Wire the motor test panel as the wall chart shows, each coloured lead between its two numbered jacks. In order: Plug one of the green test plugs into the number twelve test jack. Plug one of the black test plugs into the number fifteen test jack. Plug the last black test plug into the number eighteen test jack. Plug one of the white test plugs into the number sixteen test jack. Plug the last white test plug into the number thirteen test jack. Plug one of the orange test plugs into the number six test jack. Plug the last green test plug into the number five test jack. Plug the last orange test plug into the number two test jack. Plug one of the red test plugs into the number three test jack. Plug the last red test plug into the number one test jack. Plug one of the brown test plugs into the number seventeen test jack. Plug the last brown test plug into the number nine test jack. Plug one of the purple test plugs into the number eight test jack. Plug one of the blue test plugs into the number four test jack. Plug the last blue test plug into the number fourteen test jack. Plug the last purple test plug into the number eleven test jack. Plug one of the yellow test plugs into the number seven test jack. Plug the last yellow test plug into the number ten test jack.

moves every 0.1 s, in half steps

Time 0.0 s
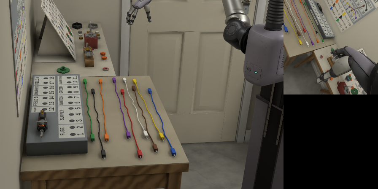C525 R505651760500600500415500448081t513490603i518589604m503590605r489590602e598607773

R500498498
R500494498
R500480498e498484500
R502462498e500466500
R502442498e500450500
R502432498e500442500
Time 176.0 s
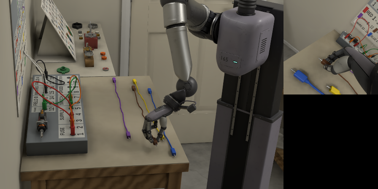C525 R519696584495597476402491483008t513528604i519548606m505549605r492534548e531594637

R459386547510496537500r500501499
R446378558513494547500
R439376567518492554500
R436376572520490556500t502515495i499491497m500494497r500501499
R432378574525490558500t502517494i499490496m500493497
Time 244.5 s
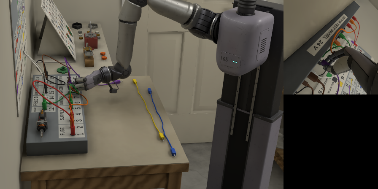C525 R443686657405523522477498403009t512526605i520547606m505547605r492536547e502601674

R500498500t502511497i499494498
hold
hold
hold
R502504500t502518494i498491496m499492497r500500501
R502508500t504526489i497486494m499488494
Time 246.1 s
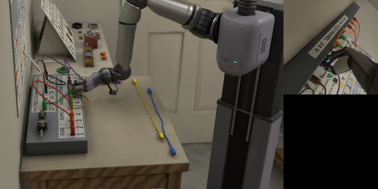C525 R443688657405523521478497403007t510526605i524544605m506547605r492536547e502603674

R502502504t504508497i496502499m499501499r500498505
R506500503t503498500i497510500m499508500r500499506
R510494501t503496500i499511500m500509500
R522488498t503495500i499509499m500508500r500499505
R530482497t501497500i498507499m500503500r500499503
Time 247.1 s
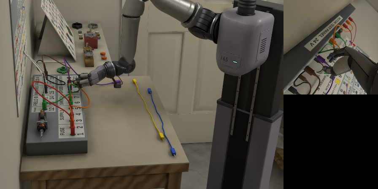C525 R447682660405523521478499402023t513522604i519559605m506556605r492534555e505596675

R485490514t500501500i501497500
R487504508i501497500
R490512503
R496520500
R498522500
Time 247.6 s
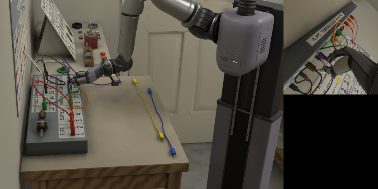C525 R444681662405523521478500402020t513523604i519555605m506556605r492534555e505596676

R500528500
R498532502
R496534502
Ri502503501
R496516502i503503501
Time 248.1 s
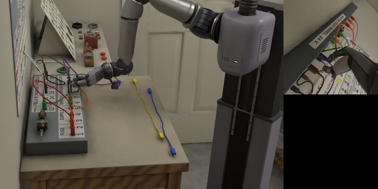C525 R445684661405522521478498402019t513523604i517554604m506556605r492534555e503600676

R498504504
R500488502i505504501
R500474502i505503501
R500474500
R502478500i503502501
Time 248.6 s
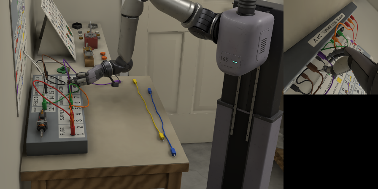C525 R444682662405524521478500402021t513523604i522557606m506556605r492534555e505596676

hold
Ri499498500
Ri497498499
hold
R502496498t500498500i499501499m500501500
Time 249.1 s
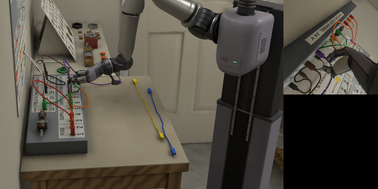C525 R445680662405524522478500403020t513523604i520556605m506556605r492534555e505595676

R506488497i500501500
R510476497e511480509
R520458498502498498500
R530444501504492496500
R543440507507482493500
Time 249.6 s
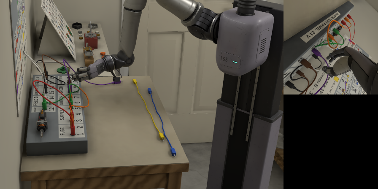C525 R447676661405524521479501402023t513521604i520557605m506557605r492534555e509590677

R556446516513472488500
R567462527518460482500
R576476534523452475500
R581486539527446471500
R581492541531444468500
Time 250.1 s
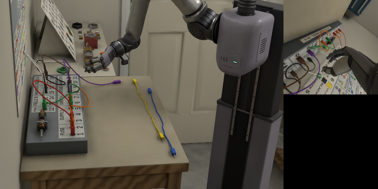C525 R458669665406534500505513401023t513521604i520557605m506557605r492534555e519578679

R581494541532444466500
R579494539532446466500
R577494538534446466500
R575494538534448464500
R575496538536448464500
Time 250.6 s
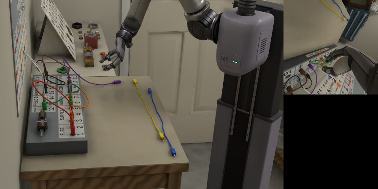C525 R473668672420555478543528414023t513521604i520557605m506557605r492534555e527572677

R574496536538450462500
R572496534540450461500
R572496532540452461500
R572496532542452461500
R572496532542454461500
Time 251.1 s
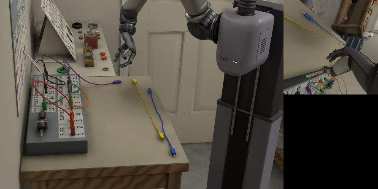C525 R488669679444578473574532441023t513521604i520557605m506557605r492534555e530572666

R572498532544454461500
R570502528544456461500
R567512527546456461500
R565520525546456463500
R565530523548456462500
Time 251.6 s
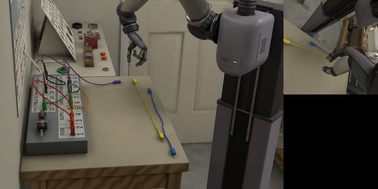C525 R502670685473595486594523474023t513521604i520557605m506557605r492534555e532578653

R563536523548458464500
R563542521548458464500
R561546521549460466500
R554554518543464471500
R546564515538470476500
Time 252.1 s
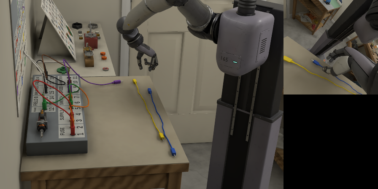C525 R514679690495599513600504505023t513521604i520557605m506557605r492534555e534591638

R533574510526480483500e486568463
R521580508517488490500
R513572505
R506556503
R504534500
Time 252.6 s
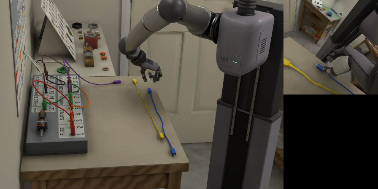C525 R518692692501597525599495514023t513521604i520557605m506557605r492534555e530602633

hold
hold
hold
hold
R502510500500498500500
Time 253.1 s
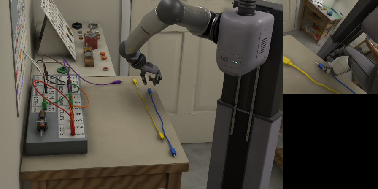C525 R518694692501597525599495514023t513521604i520557605m506557605r492534555e529604633

R502522498500496500500
R502536496
R504544496500496500500
R504540496
R502532498
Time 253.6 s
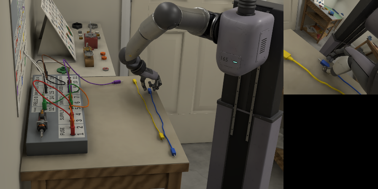C525 R518701691501597525599495516023t513521604i520557605m506557605r492534555e527608633

hold
hold
R502502500
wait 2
Rt500505500i500495500m500496500
hold
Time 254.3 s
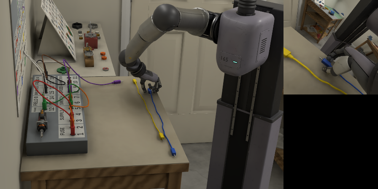C525 R518703691501597525598495517022t513522604i520556605m506556605r492534555e526609633

Ri500495500m500496500
Rt500504500i500495500m500496500
Rt500504500i500495500m500496500
Rt500504500i500495500m500496500
Rt500499500i499500500m500495500
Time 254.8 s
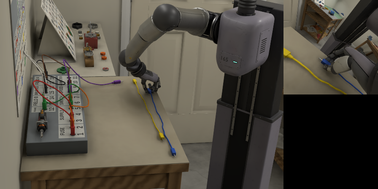C525 R518703691501597525598495517011t513527605i521550606m506551605r492534555e526609633

Rt500502499i499498499m499500500
Rt501511497i498494498m499497499r500500499
Rt502521493i498490497m499494497r500500497
Rt503525490i498487495m499490495
hold
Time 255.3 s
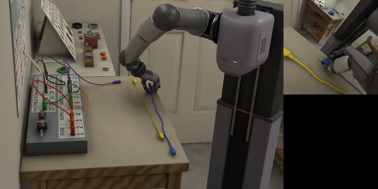C525 R518703691501597525598495517008t513529604i520549606m505550605r492534553e526609633

Ri498486494m500489494r500500498
Rm500489495r500500498
Rr500500498
hold
R502496500i496487495r500500498
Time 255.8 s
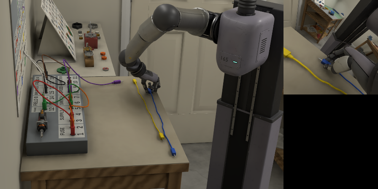C525 R518703691501597525598495517008t513529604i521548605m505550605r492534550e526609633

R502488500
R500472498498500502500
R497448494494504505500r500501498
R488424487487510510500
R477408476476518519500
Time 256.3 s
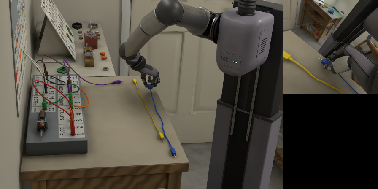C525 R517695690499598521599498514008t513529604i519549606m505549605r492535548e528604634

R464398468465526528500
R453396461458532535500t502523490r499501499
R449396455452536538500
R446396454450538540500
R446398452450540540500
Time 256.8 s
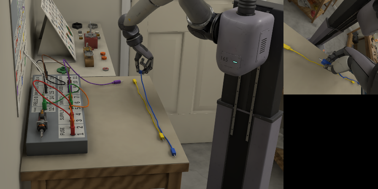C525 R507676682478597496597522490008t512529604i519549606m505550605r491536547e535584643

R446398450450542542500
R444402448450542542500
R444406446450542542500
R441418440452542540500
R436436431452544540500e541462542
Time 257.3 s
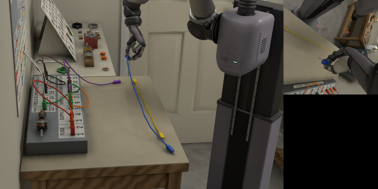C525 R495658671449583476581537455008t512529604i519549606m505550605r491536546e546571653

R433458419452546538500
R427478410452546538500
R425492402454548537500
R424498396454548537500
R423502390456550537500
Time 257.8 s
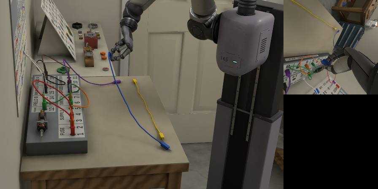C525 R481654655426562473557536426008t512529604i519549606m505550605r491536546e549568658

R425504386456552535500
R426504383455554533500
R426506382455554531500
R428506377455556531500e481546440
R431508373455556529500e472546449
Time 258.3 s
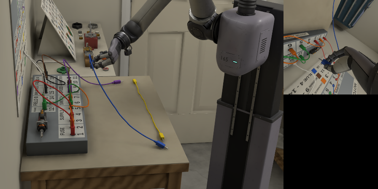C525 R464653631407535490517516403007t512529604i519549606m505550605r491536546e546573650

R436518378459552525500e461550456
R442536392462548520500e456566447
R448564413471538513500
R457594438481526508500
R467614461
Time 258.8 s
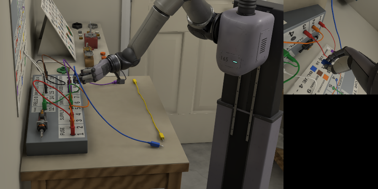C525 R453662614403524509489496401007t512529604i519549606m505550605r491536546e538586640

R478618480
R485600494498502502500
R494572499
R500544500
R502522500
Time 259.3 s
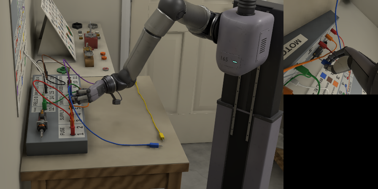C525 R450678613403524511488494401007t512529604i519549606m505550605r491536546e530601634

hold
hold
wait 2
R504506502
R504516502498500500500
R504526502496500500500
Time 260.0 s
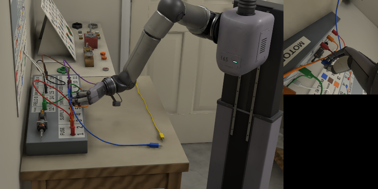C525 R450680613403524511488494401007t512529604i519549606m505550605r491536546e529603634

R504532500t504524490r500501500
R504530500496500498500
R504524500
R502516502
R502512502500500500500
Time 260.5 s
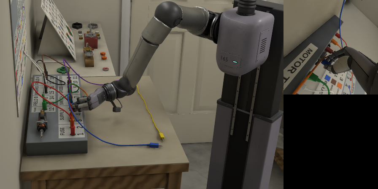C525 R450685613404524510488492401008t512529604i519549606m505550605r491537546e527607633

hold
hold
hold
R502506500492500497500t504529486i498484493m499486493
R502512502485500494500t507539475i496477488m499480488
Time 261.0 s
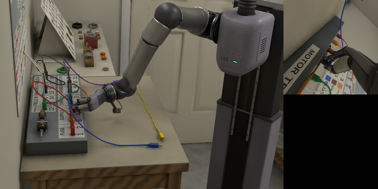C525 R450686613404524510488492401007t512529604i520548606m505550605r491537546e527608633

R500518504483500494500t507541474
R500524504487500493500t508541473i494477488m499479488
R501528506489500493500
R501528506489500493500
R503530508491500493500
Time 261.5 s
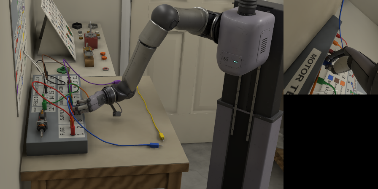C525 R450688613404528507488482402006t508530604i520547605m505550605r491537546e524610634

R501530508
R501522506502500496500
R500512504508502497500
R500508504
hold
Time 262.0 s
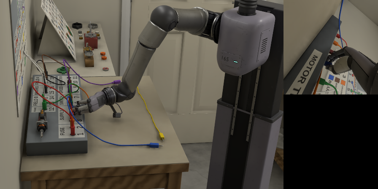C525 R450689613404528507488481403006t507531603i520547605m505551605r491537546e524611634

hold
R501510506504500498500
hold
hold
R503508506t511539475m498477487
R502506504t509531484i496483492m499483491r501499502
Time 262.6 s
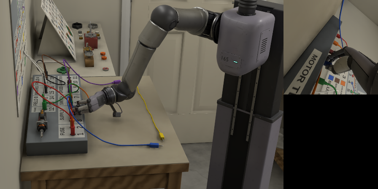C525 R450689613404528507488482402006t507531603i520548606m506551605r491537547e524611634

R506502503t506510497i499497498m499495497r500499504
R511498505t505494501i499507500m500504500r500498507
R523492503504500498500t505492501i498508500m502505500r500499506
R530484503506498499500t506491501i499507500m501504500
R529470509514496502500t502495500i499506499m501503499r500499503
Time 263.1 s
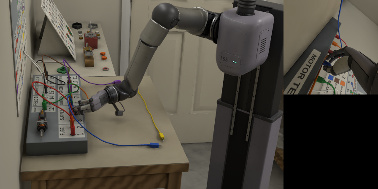C525 R453688613405529507488484402020t513523605i520555605m505556605r491535554e525609634

R520458516523494505500m501500500r500499502e524456501
R506456519527494507500t499501500i500501500
R496460521525494507500i501498500m500499500
R488474515519496504500i501498501
R485488510i500498500
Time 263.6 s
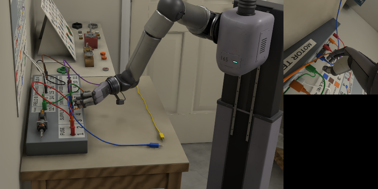C525 R453681617403525508492498400021t513523605i520556605m506556605r491534556e529602634

R486500504
R490512501
R496518500
R498520500
R500524502
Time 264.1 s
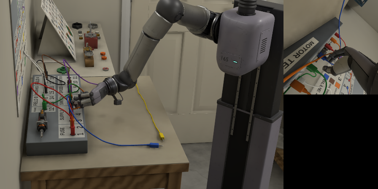C525 R452682617403524508492499400020t513523605i519555605m505556605r491534556e528603634

R498530502i502501501
R498532502502500498500i502502501
hold
R496522502
R498506502i503503501
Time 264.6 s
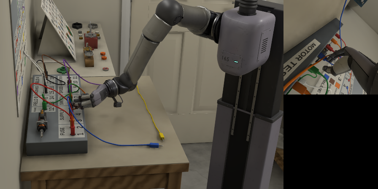C525 R452684617403523507493498400019t513523605i517554605m505556605r491534556e527606634

R500492502i504503501
R500478502
R500478500i504502501
Ri504502501
Ri502500500
